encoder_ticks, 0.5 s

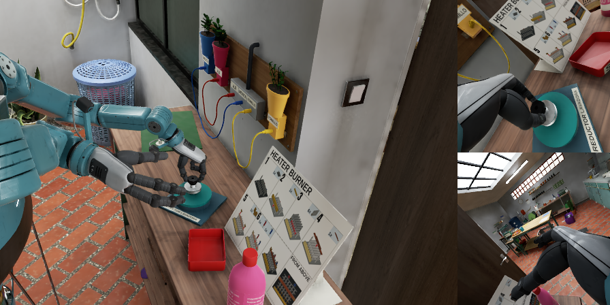R joints 124 20 -115 132 -141 112 30, 508 -108 449, 92 30 -25, 31 -95 -3, 96, tips 15 -12 123, 21 106 124, 4 106 125. L joints 29 44 -24 93 39 -60 15, 542 343 104, 0 0 -100, -99 11 0, 15, tips 15 -25 124, 15 -66 125, 7 -44 64. Torso joints 328. Base. Camera 559 -697 877, 7 84 -54, 100 -6 5
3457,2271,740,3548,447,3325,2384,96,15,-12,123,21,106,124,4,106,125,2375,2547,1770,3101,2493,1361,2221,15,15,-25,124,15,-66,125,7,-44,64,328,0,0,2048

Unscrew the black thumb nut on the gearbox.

3457,2270,740,3548,447,3326,2385,96,15,-12,123,21,106,124,4,106,125,2411,2320,1805,3081,1999,985,2818,1,16,-44,118,18,-45,118,7,-45,63,328,0,0,2048
